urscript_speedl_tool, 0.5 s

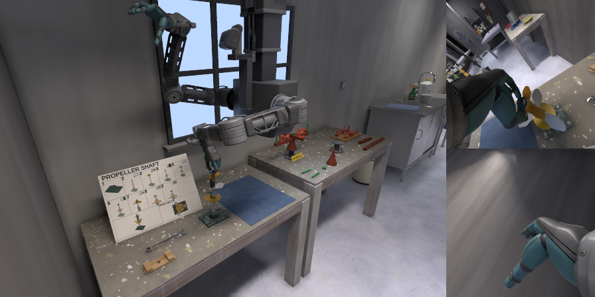R -259 -85 925, -31 57 -76, -33 -81 -48, 96, tips 15 -12 123, 21 106 124, 4 106 125, -13 107 122. L -72 574 1100, 0 100 1, -62 -1 78, 5, tips 18 -32 107, 19 -60 108, 7 -45 63, -10 -43 56. Base. Camera 851, -1 37 93, 100 3 0

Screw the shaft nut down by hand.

speedl(in_tool([0.000, 0.000, 0.000, 0.00, 0.00, 0.00]), a=5) # right
rq_move(0) # right
set_thumb([0.000, 0.000, 0.000]) # right
set_index([0.000, 0.000, 0.000]) # right
set_middle([0.000, 0.000, 0.000]) # right
set_ring([0.000, 0.000, 0.000]) # right
speedl(in_tool([-0.001, 0.000, -0.001, 0.00, 0.00, 0.00]), a=5) # left
rq_move(244) # left
set_thumb([0.000, 0.014, 0.007]) # left
set_index([-0.002, -0.020, 0.008]) # left
set_middle([0.000, 0.000, 0.000]) # left
set_ring([0.000, 0.000, 0.000]) # left
set_base([0.000, 0.000, 0.000])
